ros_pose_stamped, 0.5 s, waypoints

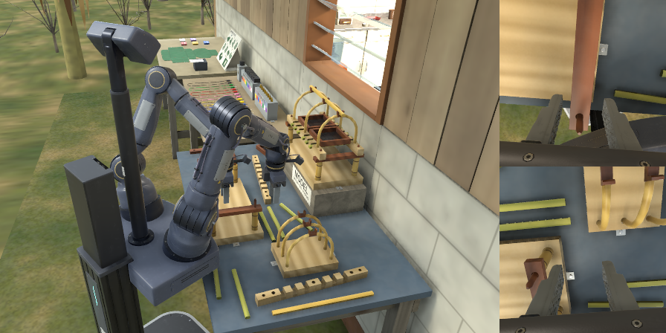R 402 -220 241, 0 0 -100, -50 -87 0, 41. L 301 -63 209, 0 0 -100, -50 -87 0, 42. Base. Camera -550 -1073 1093, 60 62 -50, 72 -69 1
right_pose: {position: {x: 0.4016, y: -0.2203, z: 0.2409}, orientation: {x: -0.967, y: 0.257, z: -0.001, w: 0.000}}
right_gripper: {position: 0.0405}
left_pose: {position: {x: 0.3008, y: -0.0625, z: 0.2091}, orientation: {x: 0.966, y: -0.259, z: -0.002, w: 0.000}}
left_gripper: {position: 0.0421}
base: {forward: 0.0000, left: 0.0000, turn_left: 0.000}

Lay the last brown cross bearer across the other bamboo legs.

right_pose: {position: {x: 0.4015, y: -0.2209, z: 0.2408}, orientation: {x: -0.967, y: 0.257, z: -0.001, w: 0.000}}
left_pose: {position: {x: 0.3009, y: -0.0618, z: 0.2082}, orientation: {x: 0.966, y: -0.259, z: -0.002, w: 0.000}}
base: {forward: 0.0001, left: 0.0015, turn_left: -0.003}
